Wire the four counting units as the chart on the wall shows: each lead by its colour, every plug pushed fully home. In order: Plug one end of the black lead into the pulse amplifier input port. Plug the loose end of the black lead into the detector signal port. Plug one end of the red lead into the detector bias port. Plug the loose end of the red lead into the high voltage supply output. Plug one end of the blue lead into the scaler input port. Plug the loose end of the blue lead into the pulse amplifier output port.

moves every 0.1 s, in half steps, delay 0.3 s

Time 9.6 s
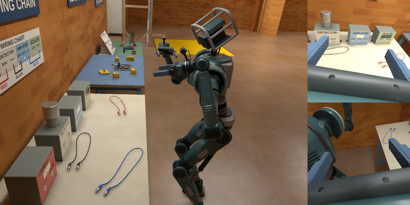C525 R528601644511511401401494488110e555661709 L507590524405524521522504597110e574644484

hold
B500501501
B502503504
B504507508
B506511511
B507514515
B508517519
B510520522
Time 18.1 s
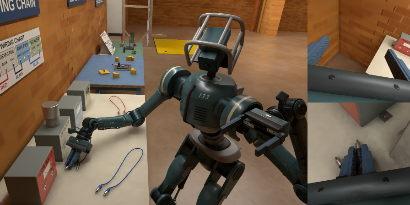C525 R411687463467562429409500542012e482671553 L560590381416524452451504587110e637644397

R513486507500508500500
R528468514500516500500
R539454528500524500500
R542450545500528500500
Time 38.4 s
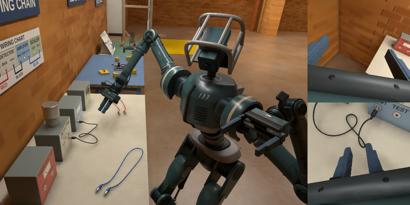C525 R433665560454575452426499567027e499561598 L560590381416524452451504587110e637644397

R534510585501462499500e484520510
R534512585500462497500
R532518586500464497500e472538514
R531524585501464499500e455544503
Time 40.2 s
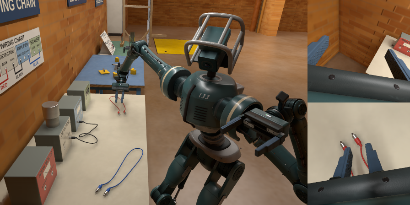C525 R450674607497575434400500504027e482579599 L560590381416524452451504587110e637644397

hold
R503514486500498500505
R503530472
R504538465
R506542463
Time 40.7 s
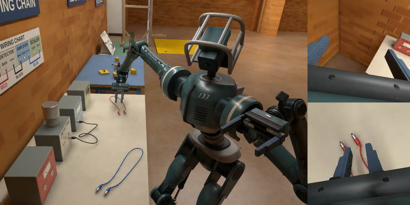C525 R450674607497575434400500504027e482580599 L560590381416524452451504587110e637644397

R503538469
R500530477501498499500
R501526484
R501524490500500500500e493514499
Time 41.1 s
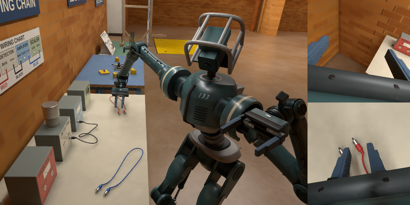C525 R451682599498575434400500503032e481582599 L560590381416524452451504587110e637644397

R500514494
hold
hold
R500500500500500500468
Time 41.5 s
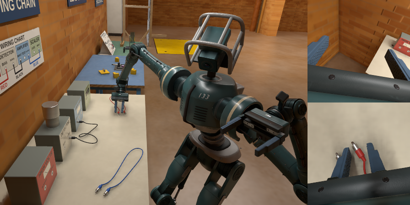C525 R451688596499576435400500502032e480585599 L560590381416524452451504587110e637644396

hold
hold
hold
hold
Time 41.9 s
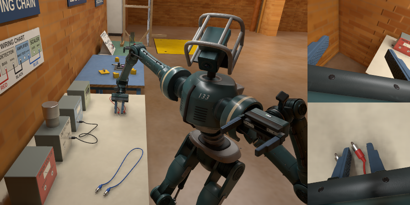C525 R451688596499576435400500502022e480585599 L560590381416524452451504587110e637644396

hold
hold
hold
hold
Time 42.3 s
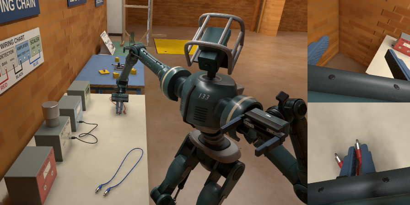C525 R451688596499575434400500502011e480585599 L560590381416524452451504587110e637644396

hold
Re513500513
Re523500523
Re524500524
R499500501e521502521
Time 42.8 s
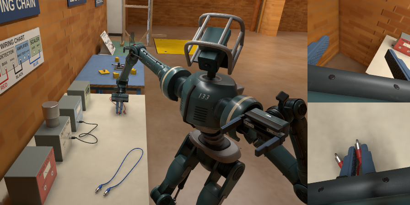C525 R451688596499576434400500502011e481585601 L560590381416524452451504587110e637644396

R497494500500502500500e520496514
R497474494500508500500e517476500
R496450487500516500500
R487426473500526500500
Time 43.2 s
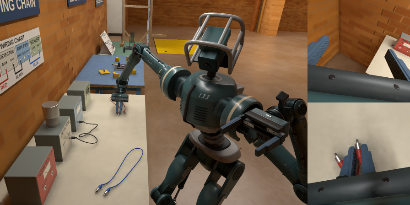C525 R451688596498576434400500503011e486585605 L560590381416524452451504587110e637644397

R483422455500532500500
R476446431500534500500
R469472409499534501500
R468490399499534501500
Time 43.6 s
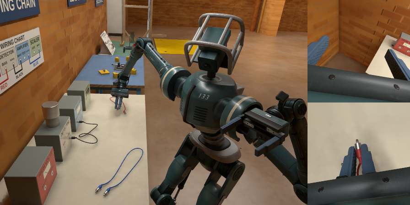C525 R448674590487576436402500521011e490570599 L560590381416524452451504587110e637644396

R468496397500534500500
R468498397500534500500
R469500398499532501500e513508521
R471500402499532501500e514532545
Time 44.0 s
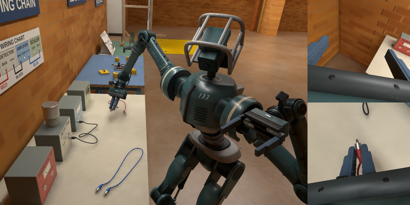C525 R441670566469576443412500548011e493562594 L560590381416524452451504587110e637644396

R471498405500532500500
R475500415500528500500
R479500422500524500500
R478500424500524500500
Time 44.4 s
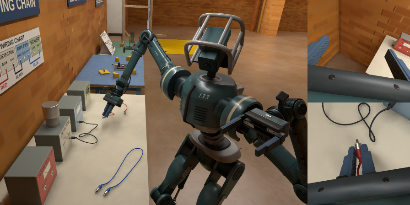C525 R434670545456576452426500568011e495569603 L560590381416524452451504587110e637644397

R472498418501528501500
R469498415501530501500
R471500416500532500500e435676452
R472502415500532500500e435664420
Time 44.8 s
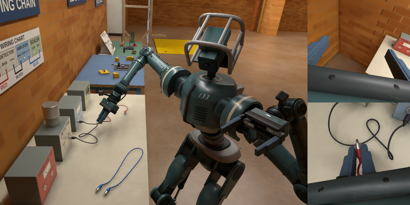C525 R430670529449576459438500578011e490601614 L560590381416524452451504587110e637644397

R472502407500532500500e434640388
R472502401500534500500
R472504401501534501500
R469508404501534501500
